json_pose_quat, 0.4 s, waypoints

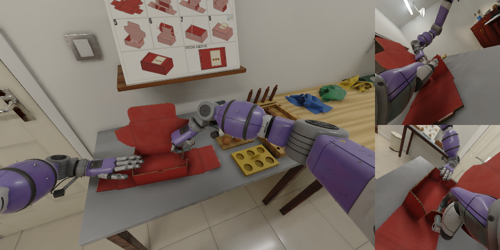R 534 -96 35, 2 1 -100, 7 100 1, 0, tips 18 37 105, 20 51 107, 7 46 62, -10 43 55. L 508 146 -13, -2 -52 -85, 6 85 -52, 32, tips 56 -104 74, 26 -148 91, 5 -154 102, -13 -149 92. Base. Head -15 42. Camera 160 -22 531, 72 -19 -67, -26 -97 0
{"right": {"position": [0.534, -0.096, 0.035], "rotation": [0.012, 0.034, 0.999, 0.006], "gripper": 0.000, "thumb": [0.018, 0.037, 0.105], "index": [0.020, 0.051, 0.107], "middle": [0.007, 0.046, 0.062], "ring": [-0.010, 0.043, 0.055]}, "left": {"position": [0.508, 0.146, -0.013], "rotation": [0.003, -0.030, -0.963, 0.269], "gripper": 0.032, "thumb": [0.056, -0.104, 0.074], "index": [0.026, -0.148, 0.091], "middle": [0.005, -0.154, 0.102], "ring": [-0.013, -0.149, 0.092]}, "base": [0.000, 0.000, 0.000], "head": [-0.262, 0.732]}

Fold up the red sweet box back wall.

{"right": {"position": [0.534, -0.098, 0.021], "rotation": [-0.001, 0.034, 0.999, 0.001], "thumb": [0.020, 0.053, 0.097], "index": [0.022, 0.035, 0.097], "ring": [-0.010, 0.044, 0.055]}, "left": {"position": [0.510, 0.133, -0.025], "rotation": [0.008, -0.025, -0.966, 0.257], "gripper": 0.017, "thumb": [0.055, -0.104, 0.074], "index": [0.027, -0.137, 0.104], "ring": [-0.017, -0.143, 0.099]}}
